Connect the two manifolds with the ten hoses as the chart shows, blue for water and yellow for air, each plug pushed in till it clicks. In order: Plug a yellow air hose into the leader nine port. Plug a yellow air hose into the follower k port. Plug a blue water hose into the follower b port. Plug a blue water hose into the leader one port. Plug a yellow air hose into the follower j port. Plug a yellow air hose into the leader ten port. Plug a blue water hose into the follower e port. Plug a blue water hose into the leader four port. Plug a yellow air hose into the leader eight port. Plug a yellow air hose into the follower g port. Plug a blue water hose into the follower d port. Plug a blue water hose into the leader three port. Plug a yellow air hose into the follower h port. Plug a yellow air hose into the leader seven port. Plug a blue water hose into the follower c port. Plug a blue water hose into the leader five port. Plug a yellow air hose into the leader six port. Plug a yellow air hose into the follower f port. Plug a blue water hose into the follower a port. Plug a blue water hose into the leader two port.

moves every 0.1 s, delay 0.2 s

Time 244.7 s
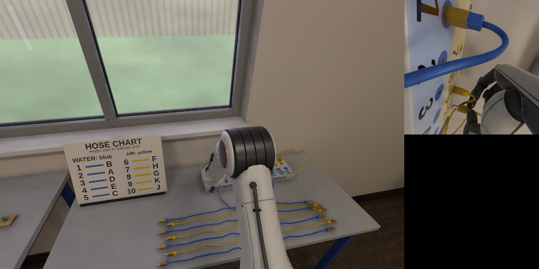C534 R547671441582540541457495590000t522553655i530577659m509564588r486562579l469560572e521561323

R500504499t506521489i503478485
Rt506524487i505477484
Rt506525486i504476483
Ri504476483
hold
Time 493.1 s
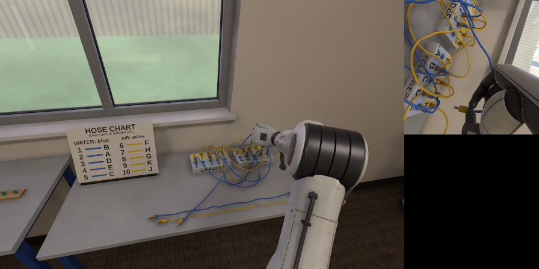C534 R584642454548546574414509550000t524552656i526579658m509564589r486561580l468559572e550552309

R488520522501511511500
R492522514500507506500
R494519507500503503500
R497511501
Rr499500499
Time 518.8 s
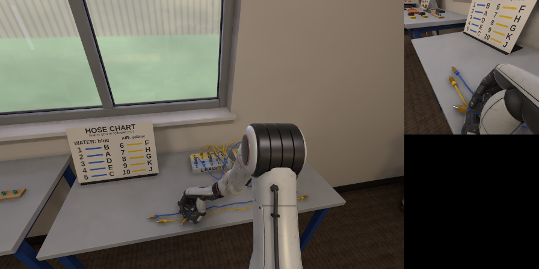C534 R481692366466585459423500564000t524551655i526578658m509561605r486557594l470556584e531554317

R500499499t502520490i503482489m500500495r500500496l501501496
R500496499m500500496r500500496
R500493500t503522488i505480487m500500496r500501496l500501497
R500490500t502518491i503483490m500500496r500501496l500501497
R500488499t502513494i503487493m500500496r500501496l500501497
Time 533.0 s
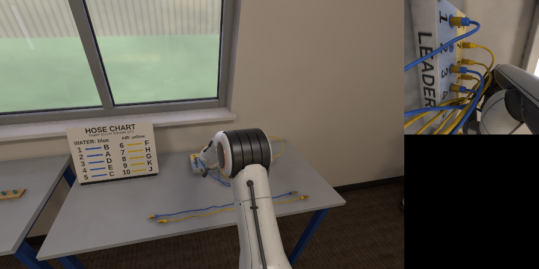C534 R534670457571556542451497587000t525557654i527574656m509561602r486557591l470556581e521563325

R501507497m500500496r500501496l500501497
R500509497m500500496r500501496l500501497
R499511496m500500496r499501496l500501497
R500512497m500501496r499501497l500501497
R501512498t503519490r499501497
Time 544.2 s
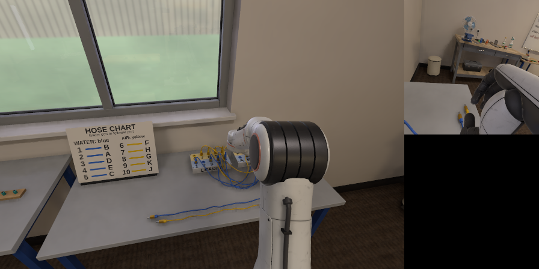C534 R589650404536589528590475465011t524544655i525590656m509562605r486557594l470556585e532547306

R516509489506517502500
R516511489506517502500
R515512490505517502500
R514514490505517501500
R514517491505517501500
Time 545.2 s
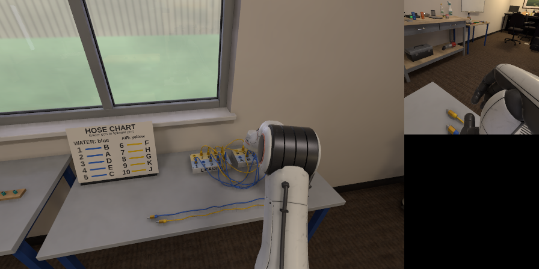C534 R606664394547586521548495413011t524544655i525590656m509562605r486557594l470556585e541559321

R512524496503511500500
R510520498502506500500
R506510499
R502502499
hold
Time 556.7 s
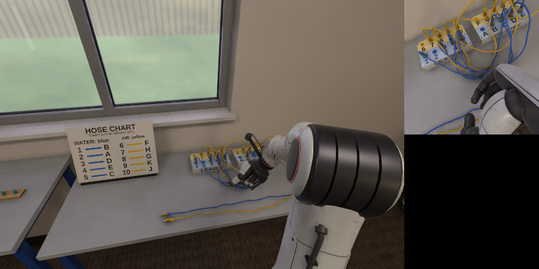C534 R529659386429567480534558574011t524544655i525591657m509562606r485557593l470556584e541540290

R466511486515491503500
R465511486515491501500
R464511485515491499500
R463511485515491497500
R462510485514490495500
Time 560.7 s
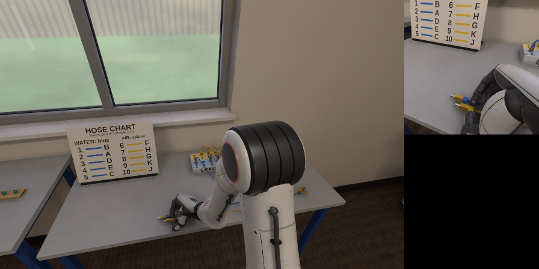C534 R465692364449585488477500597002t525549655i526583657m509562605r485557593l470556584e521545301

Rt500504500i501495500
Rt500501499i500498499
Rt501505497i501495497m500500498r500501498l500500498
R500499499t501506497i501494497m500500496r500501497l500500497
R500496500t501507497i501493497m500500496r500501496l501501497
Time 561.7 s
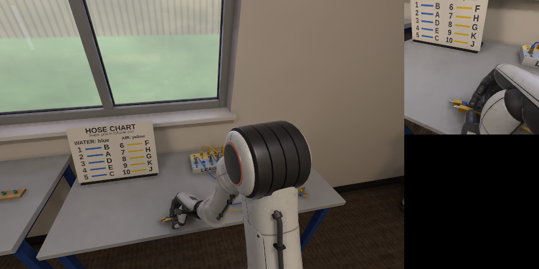C534 R465689364449585488477500597000t525552655i526579657m509562599r486558588l470557580e521544299

R501480500t501511495i502490495m500500496r500501496l500501497
R501483499i502489494m500501497r500501497
R500490499r500501499
Rt501512494i502488493m500501500
Rt501513494
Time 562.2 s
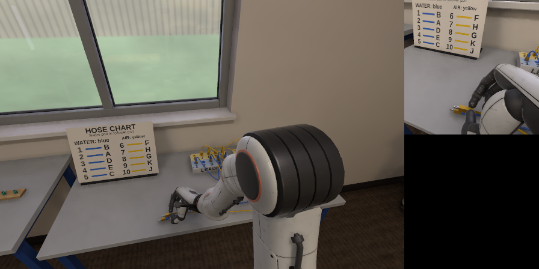C534 R465680364449585488477500597000t525552655i527579658m509562593r486559582l469559575e524540289

Rt501511495i501489494m500501499r499501499l501500499
Rm500501497r499501498l501500498
hold
R501500500r500501498l500501499
hold
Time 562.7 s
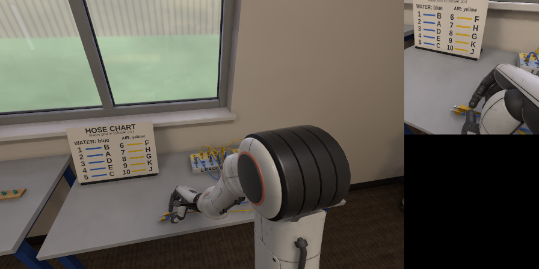C534 R465679364449585488477500597000t524552656i526579658m509564591r485560581l469559574e524540288

hold
R502486502501499500500
R502472506502498500500
R503461512505495498500t501512494m500500499
R503457518507491495500t502515493i503486492
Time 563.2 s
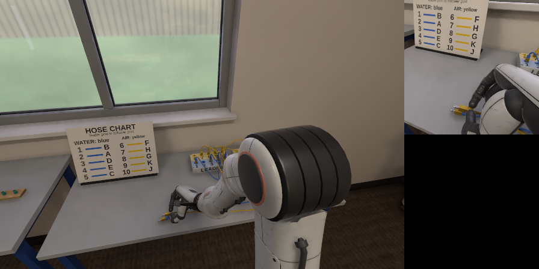C534 R465677364449585488476500597000t524552656i526579658m509564590r486561580l469560573e525539287

R504457522508489492500t502517491i503484490
R504460524508489489500t503519490i504482489
R504466526508490487500t502515493i503486492m500500499r500501499l500500499
R504472527507491487500t501512494i502489494
R504477528507492486500t501511494
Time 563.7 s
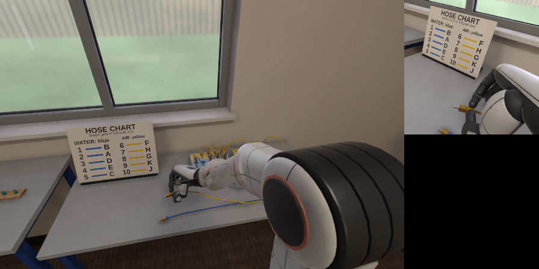C534 R467656375461592492461491592000t524552656i526579658m509564589r486561580l469560573e529536274

R505482529507493485500t502513493i503487493m500500501l501500500
R505487530507495485500t502515492i503485491
R505490530507496484500t502518491i503483490
R505493529508496484500t503520489i504482488
R505494530509496484500t502521488i502480487
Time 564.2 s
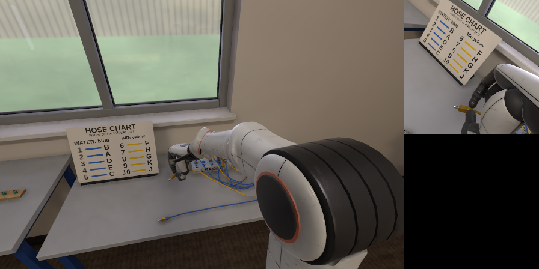C534 R471645391487599500446493584000t525552655i526578658m509564589r486562579l468560572e527537278

R505497530509497484500t503522488i500479486
R506498530509497485500t505522487
R506499530510497485500
R506499530511497485500
R505500530511496485500
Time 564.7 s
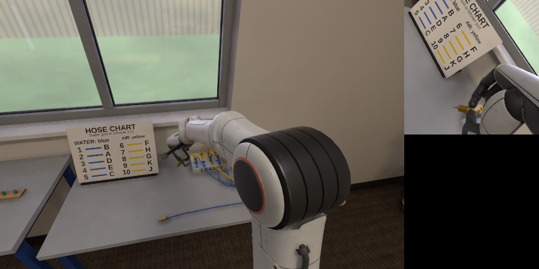C534 R475643409516598515440498580000t524552656i527579658m509564589r486562579l468560572e522539287

R506500532512496486500
R507501533512496487500
R507501534512495487500
R507502536513495488500
R508503537513494489500
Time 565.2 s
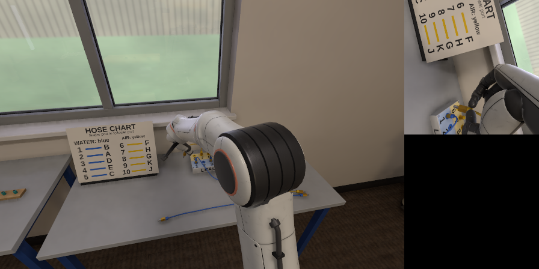C534 R479642428539586534435499576000t524552655i527579658m509564589r486562579l468560572e517544297

R508505538512494489500
R509509541511493490500
R509517541509493490500
R509522538507493491500
R506523526505495494500
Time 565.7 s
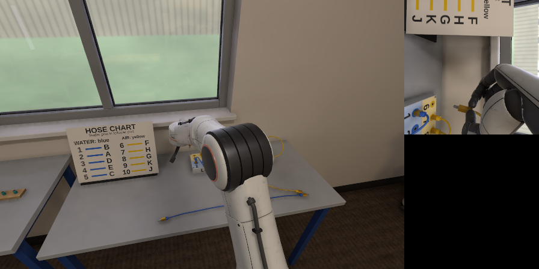C534 R483644451550567555427498568000t524552655i527579658m509564589r486562579l468560572e513552309

R504521513503497498500
R502512505
hold
hold
R501500498t504519490i503482489m500500499
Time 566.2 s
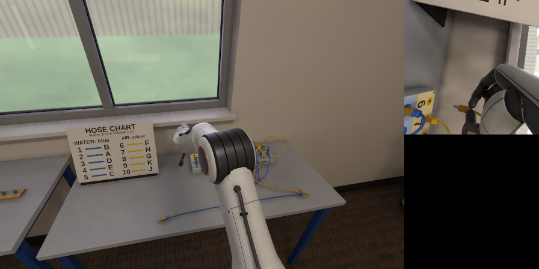C534 R486654464551559562422501563000t524552655i527579658m509564589r486562579l468560572e511561320

Rt504514493i502486492m500501498r499501498l500500499
Rt504511494i502489494r499500499
Ri502489493l501500500
Rm500499501
Ri502490494r500500501
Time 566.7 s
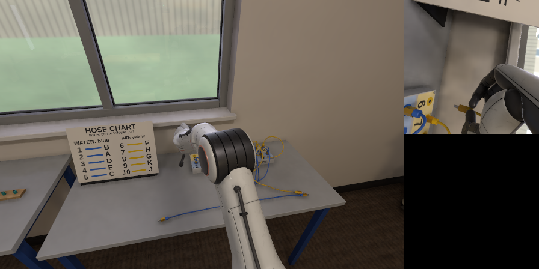C534 R486654464551558563422500563000t524552656i526579658m509565588r485562578l468560571e511561320

R501501499500500499500
R502510500500500498500
R502519500500500498500
R502523500500500498500t502512494i502489494m500500501l500500501
R502521499500500498500i502490494
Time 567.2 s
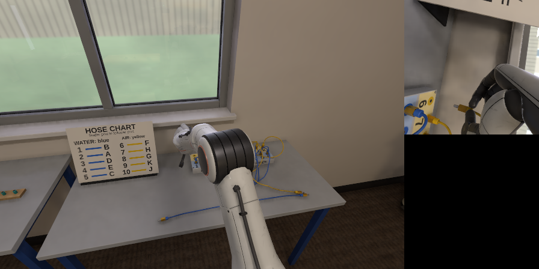C534 R486656464552558563422501563000t525552655i526578657m509564588r485562579l469560571e510562321

R502521499
R501520499
R501515499
R501508499
R501505499
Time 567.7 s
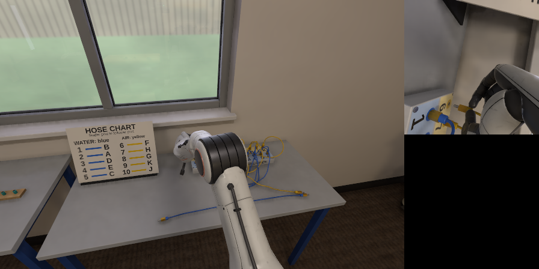C534 R487669464554557563422504563000t525552655i526579657m509564589r485562579l468560572e508568326

R501504499
R501502499
hold
Rt503513493i503487493l501500500
Rt503516492i503485492
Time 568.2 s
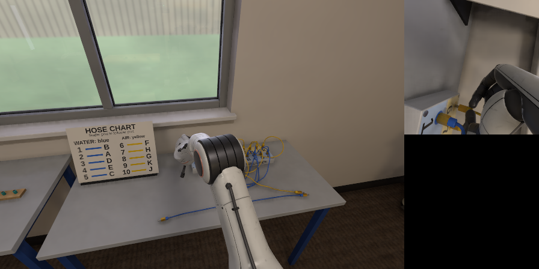C534 R486672464553556563422503563000t525552655i526579657m509564589r485562579l468560572e508569327

R501501499t503519490i503483489
R502504498t503521489i503481488
R502507498501500500500t503522487i502479486
R502509497i500479486
R502510497501500500500i502479487
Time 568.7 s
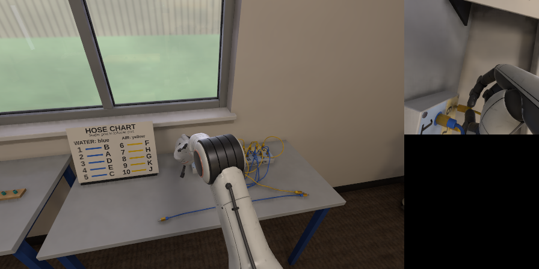C534 R486672464553557563422503563000t525552656i530578657m509564589r485562579l468560572e508569327

R502509497501500500500t506523487
R502511496501500499500
R502512496502500499500
R503512496502500500500t504523487i504478487
R503513497498500499500
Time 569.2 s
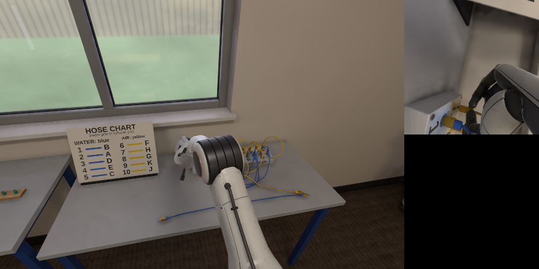C534 R486674464553554565422501563000t523552656i526579657m509564589r485562579l468560572e507570328

R503513499494500498500
R503513500493500500500
R504511500494500501500
R504507499498500500500
R504503498501500499500
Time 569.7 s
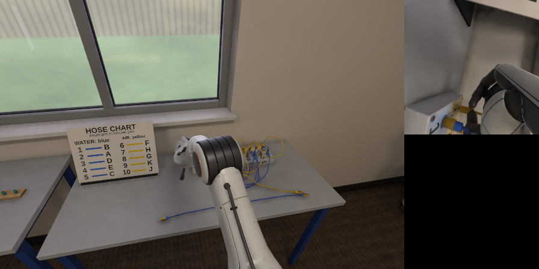C534 R486675464553556563422502563000t521552655i527579657m509564589r485562579l468560572e507571329

R504500499
R503497500
R503496500
R503497499501500500500
hold
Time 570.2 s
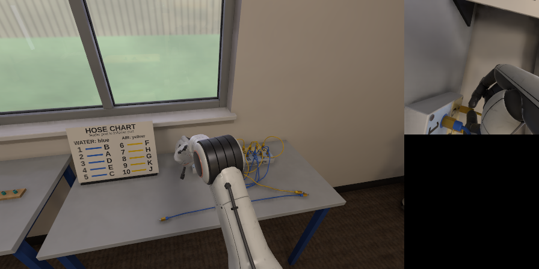C534 R486675464553557563422503563000t522552656i527579658m509564589r485562579l468560572e508570328

hold
hold
Rt503516492i502485492
Rt500504498i500496498
Rt500499500i500501500
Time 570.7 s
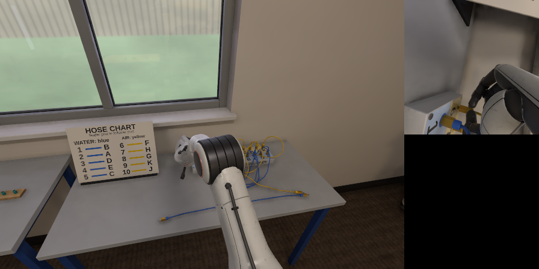C534 R486674464553557563422502563000t523552656i527579658m509564589r485562579l468560572e508570327

R502499500t500498500
Rt500497500i500502500
Rt500497500i500503500
Rt501495500i500507500m500499504r500499502l500499502
Rt501498499i499505499m500498509r500497508l501497506
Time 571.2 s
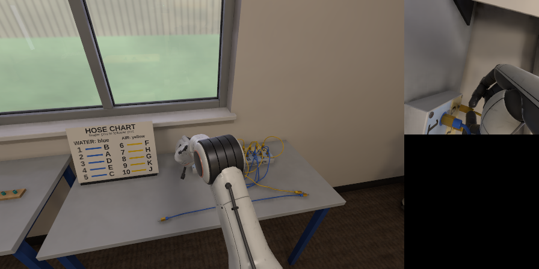C534 R487674464553556563422503563001t522550656i526580658m509564589r485562579l468560572e508570328

Rt501499499m500497511r500498505l501498504
Rt501501499m500499510r501496506l502498507
R501498500m500500507r501497505l500500504
R502494500501501501500i500499500m500500503r500498505l500501504
R503491501503503503500m500501502l500500502
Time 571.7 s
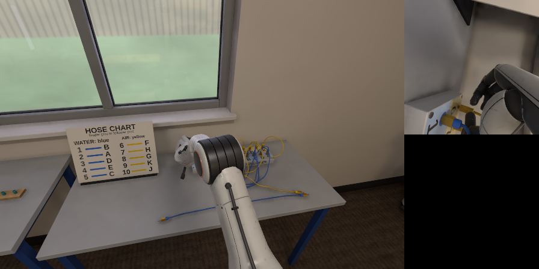C534 R487674464553556563422503563005t524547655i525586657m509561602r486557587l469556580e508570328

R503489501503503503500r500500503l501500502
R502491501503502502500r500501502
R502494501r500501502l501499501
hold
R501498499500501500500l500499501
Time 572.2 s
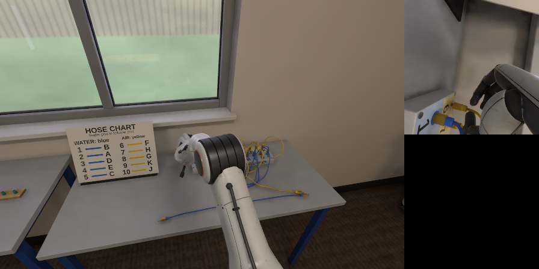C534 R487670465553556564425497566005t524548655i525586657m509562605r486556592l469557583e508569327

Rl500499501
hold
R501499500t500504500i500496500
Rt500505500i500495500
Ri500495500
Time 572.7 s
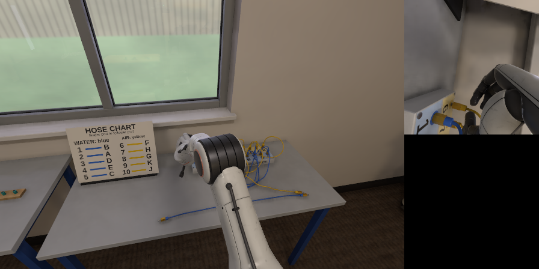C534 R488670465554556563425497566005t524548655i525585657m509562605r486557593l469555585e508569327

Rt500503500i501494500
Rt500503500i501494500
Rt500503500i501494500
Rt500504500i500494499
Rt500504500i500494499
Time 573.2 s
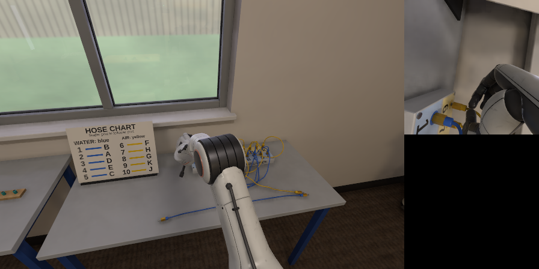C534 R488670465554556563425497566000t524554655i526577657m509562605r486557593l469555585e508569327

Rt501505499i501495498
Rt501506497i501493496m500500499r500500499l501500499
Rt502514492i503485490m500500496r500501496l501501497
Rt504521487i505479485m500500495r500500496l501501496
R501500499t503522487i504478485m500500495r500500496l501501496
R501503499m500500495r500500496l501501496
R501505499m500500496r500500496
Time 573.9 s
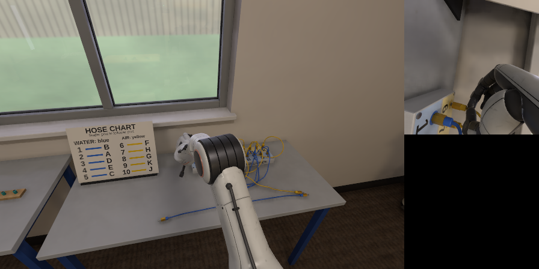C534 R488670465554556563425497566000t525556655i528574657m509562601r486557590l470556582e508569327

R501507498m500500496r500501496l500501497
R501509497m500500496r500501496l500501497
R501512496m500500496r499501496l500501497
R500514496m500500496r499501496l500501497
R501514497m500501497l500501497
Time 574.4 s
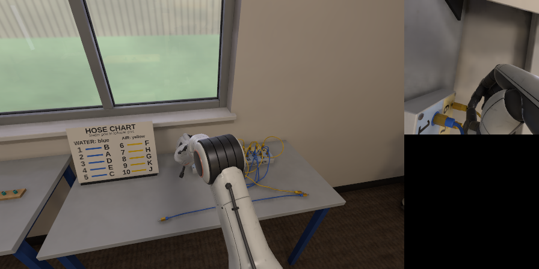C534 R487671465554555564425496566000t524556655i527574657m509562594r486558584l470558576e508569327

R502513499r500502498
R503512499m500502498
R504513497r500502499
R504513496r499502499
R504514495
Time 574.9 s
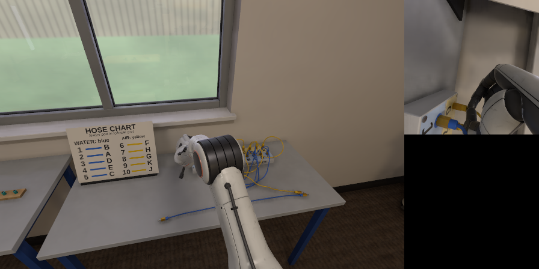C534 R487672466553556564425496566000t524556655i527574657m509563590r486560580l469559572e507570328

R502514495
R501513496
R502508498
R502504499
hold
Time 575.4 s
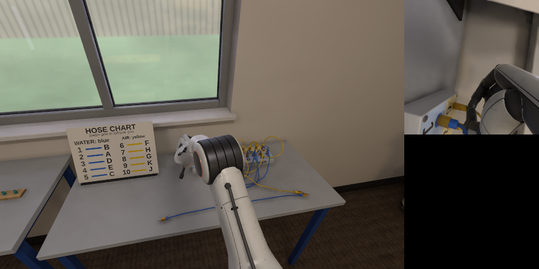C534 R487672465553555564425495566000t524556655i527574657m510564589r485561579l469559572e507570328

R502504498
hold
hold
R502501498t503520489i504480487m500500501
R501499498t502511493i502490492m500500503r500499502l501498503
R499496495t500497498i499506498m499499507r501495507l501497508
